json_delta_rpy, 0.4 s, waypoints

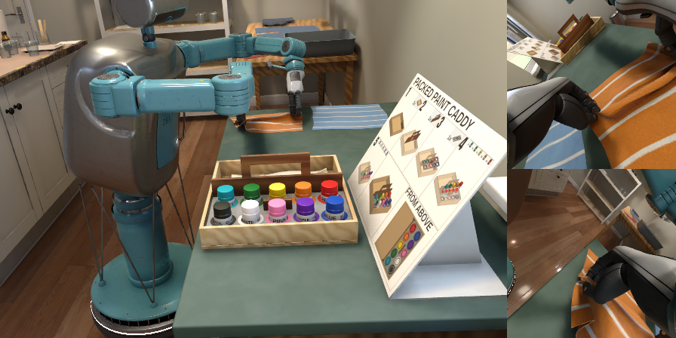R 360 172 12, 1 0 -100, -24 97 0, 5, tips 17 40 119, 21 57 121, 4 63 123. L 542 199 36, -1 0 -100, -21 98 0, 0, tips 11 -45 122, 22 -55 126, 4 -62 124. Base. Camera 692 -1256 518, -19 89 -42, 98 17 -7

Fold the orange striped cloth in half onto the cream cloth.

{"right": {"position": {"x": -0.1, "y": -1.3, "z": -3.4}, "rotation": {"roll": 0.3, "pitch": 0.1, "yaw": 0.0}, "grip": 0.00, "thumb": {"thumb_x": 1.5, "thumb_y": 15.2, "thumb_z": -4.9}, "index": {"index_x": -0.7, "index_y": -15.1, "index_z": -3.7}, "middle": {"middle_x": 0.8, "middle_y": -13.3, "middle_z": -1.7}}, "left": {"position": {"x": 0.1, "y": -0.2, "z": -0.1}, "rotation": {"roll": 0.0, "pitch": 0.0, "yaw": -0.6}, "thumb": {"thumb_x": 7.0, "thumb_y": -20.2, "thumb_z": -9.4}, "index": {"index_x": -2.6, "index_y": 19.1, "index_z": -9.2}, "middle": {"middle_x": 0.7, "middle_y": 4.8, "middle_z": -2.1}}, "base": {"forward": 0.1, "left": -0.4, "turn_left": 0.0}}
